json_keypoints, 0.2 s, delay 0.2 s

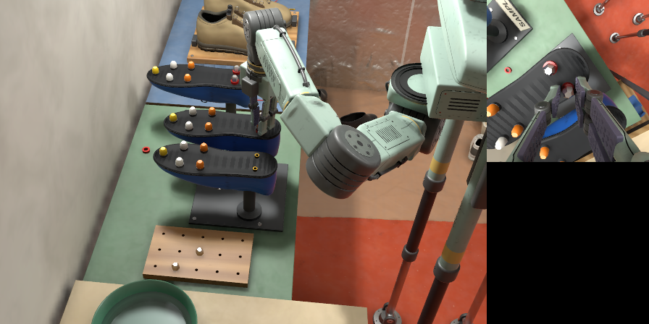R 554 -30 961, 0 0 -100, -79 61 0, 22. Base. Camera 467 1027 1869, 9 -71 -70, -99 -12 0
{"arm": {"points": [554.3, -30.6, 1081.1, 570.8, -42.9, 961.1, 537.8, -17.5, 961.1]}, "base": [0.0, 0.0, 0.000]}

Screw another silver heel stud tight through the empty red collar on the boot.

{"arm": {"points": [554.2, -30.6, 1081.1, 563.0, -34.9, 961.1, 545.2, -25.8, 961.1]}, "base": [-0.1, 0.1, 0.000]}
